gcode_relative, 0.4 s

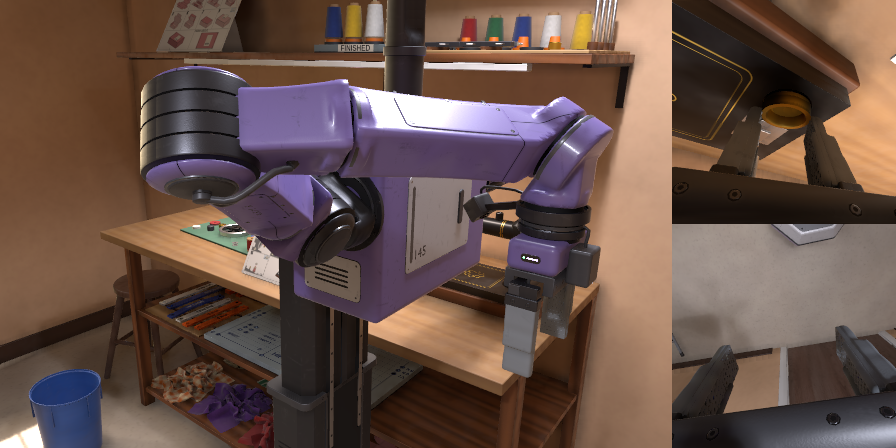R 365 -208 1153, 0 0 -100, 0 100 0, 94. L -212 572 882, -21 41 -89, -91 -41 3, 42. Base. Camera 541 -760 1445, -61 74 -29, 77 64 1

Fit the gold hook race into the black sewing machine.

T2 G91 G1 X-0.9 Y-0.1 Z-4.8 A1.4 B-0.1 C-4.1 S32.7
